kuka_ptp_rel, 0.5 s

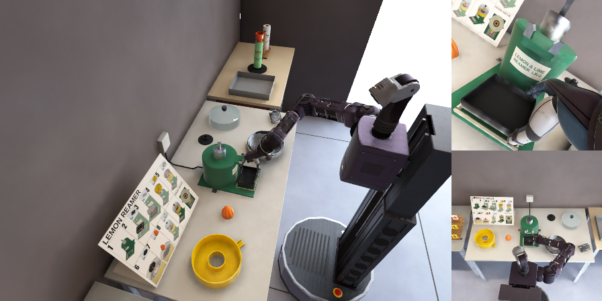R joints 69 36 -95 106 34 -58 86, 506 -26 788, -4 21 -98, 100 9 -2, 74, tips 12 -2 104, 20 84 105, 5 85 105, -9 36 47, -18 35 43. Torso joints 611. Base. Camera 284 831 1823, 26 -65 -72, -93 -36 -2

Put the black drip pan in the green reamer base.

PTP_REL {A1 -1.78, A2 -0.79, A3 -0.10, A4 -0.11, A5 -4.13, A6 -1.13, A7 2.41}
GRIP(59.6)
